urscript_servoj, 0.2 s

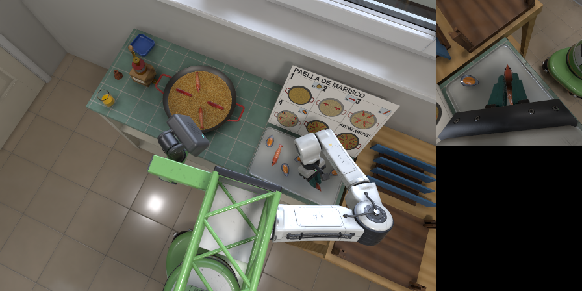R joints 79 94 -119 111 -111 95 159, 581 -297 857, -33 -49 -81, -82 57 0, 17. Torso joints 405. Base. Camera 306 27 2004, 25 9 -96, 30 -95 0
servoj([1.3850, 1.6380, -2.0770, 1.9297, -1.9321, 1.6589, 2.7821])
rq_move(210)
set_torso([0.405])
set_base([0.000, 0.000, 0.0000])

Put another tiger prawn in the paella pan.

servoj([1.3154, 1.6240, -2.0570, 1.9789, -1.9097, 1.7073, 2.8594])
rq_move(224)
set_base([0.000, 0.000, -0.0001])
